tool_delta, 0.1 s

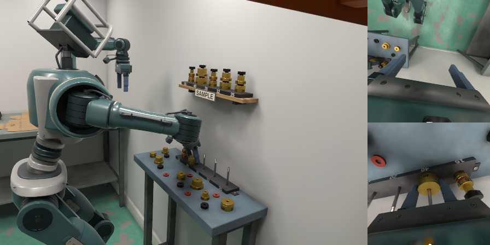R 70 455 1111, 29 94 18, -52 0 85, 52. L -302 181 1327, 0 100 0, -47 0 88, 110. Base. Camera 494, 1 25 97, 100 -6 0

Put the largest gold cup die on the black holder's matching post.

R500500500500500500515 L500500500 B500500500
